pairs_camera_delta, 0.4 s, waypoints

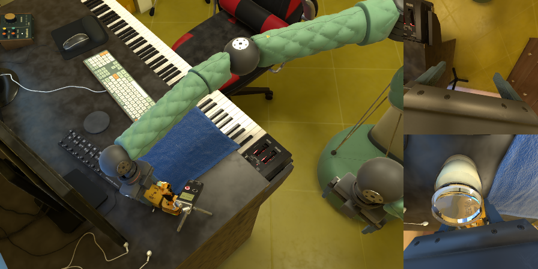R -157 191 1011, 38 57 73, 38 -81 44, 55. L 360 191 783, 7 50 87, 64 64 -42, 110. Camera 993, -7 -50 -87

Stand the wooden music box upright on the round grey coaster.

R: position x=+1 y=-1 z=+0 rotation rx=-1.7 ry=-0.4 rz=+0.9 grip=-10 | L: position x=+0 y=+0 z=+0 rotation rx=+0.0 ry=-0.1 rz=+0.0
